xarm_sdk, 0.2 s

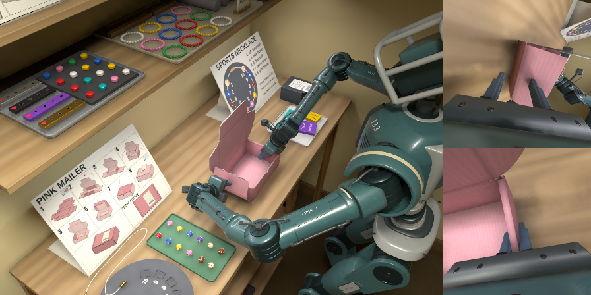R 517 -92 19, 47 0 -88, 2 -100 1, 9. L 509 205 79, 2 -76 -65, 1 -65 76, 52. Base. Camera 29 980 1098, 40 -63 -66, -84 -54 0
right.set_servo_cartesian([517.0, -92.5, 19.2, 179.6, -28.2, 1.2])
right.set_gripper_position(72)
left.set_servo_cartesian([509.1, 205.1, 78.6, 130.6, -0.1, 1.3])
left.set_gripper_position(400)
base.move(0.0, 0.0, 0.0)

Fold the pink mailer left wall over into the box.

right.set_servo_cartesian([516.2, -89.2, 13.1, 180.1, -29.4, 1.1])
right.set_gripper_position(59)
left.set_servo_cartesian([510.7, 179.2, 85.1, 127.3, -0.4, 0.8])
left.set_gripper_position(578)
base.move(0.0, 0.2, 0.0)
